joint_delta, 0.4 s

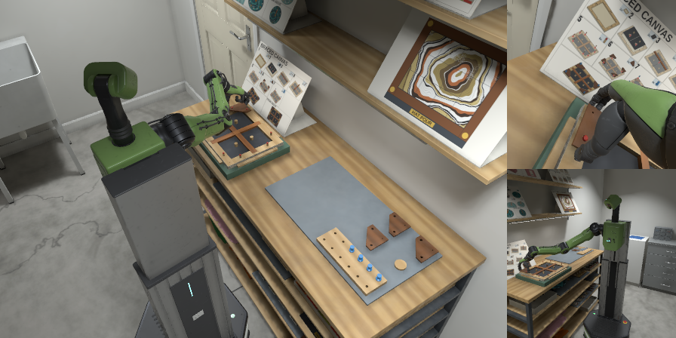R joints 36 46 55 -86 69, 484 -657 74, -2 -2 -100, -10 -100 2, 79, tips 15 0 124, 24 94 125, 6 94 125, -11 43 55. Torso joints 739. Base. Camera -984 221 1294, 60 -39 -70, -59 -81 -6

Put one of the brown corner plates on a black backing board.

R495499501506505485t500509500i499495500m500496500r500500500 B500500500
